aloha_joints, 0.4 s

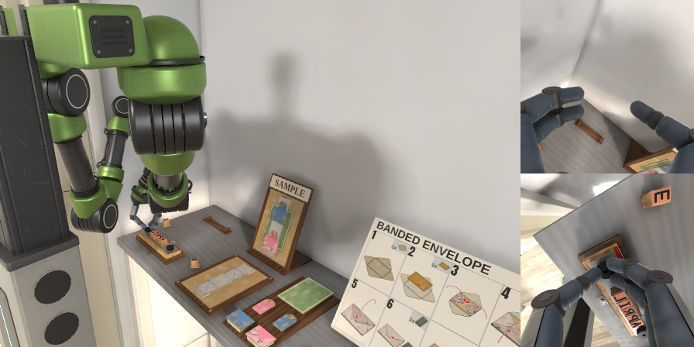R joints -57 41 49 39 -93 88, 359 333 53, 0 -1 -100, 87 -49 1, 7, tips 0 -15 144, 12 8 146, -12 10 147. L joints 30 6 140 60 -83 103, 548 323 362, 83 5 -56, 32 -86 40, 51, tips 0 34 131, 12 -33 133, -12 -33 133. Torso joints 628. Base. Camera -319 -789 727, 70 62 -36, 66 -75 0
[0.523, 0.099, 2.452, 1.054, -1.445, 1.794, 0.40, 0.000, 0.034, 0.131, 0.012, -0.033, 0.133, -0.012, -0.033, 0.133, -0.995, 0.724, 0.864, 0.688, -1.628, 1.532, 0.06, 0.000, -0.015, 0.144, 0.012, 0.008, 0.146, -0.012, 0.010, 0.147, 0.628, 0.000, 0.000, 0.000]

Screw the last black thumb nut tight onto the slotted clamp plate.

[0.525, 0.100, 2.450, 1.056, -1.445, 1.793, 0.40, 0.000, 0.034, 0.131, 0.012, -0.033, 0.133, -0.012, -0.033, 0.133, -1.048, 0.502, 1.238, 0.390, -1.157, 2.517, 0.00, 0.000, -0.009, 0.142, 0.012, 0.002, 0.144, -0.012, 0.000, 0.143, 0.628, 0.000, 0.000, 0.000]
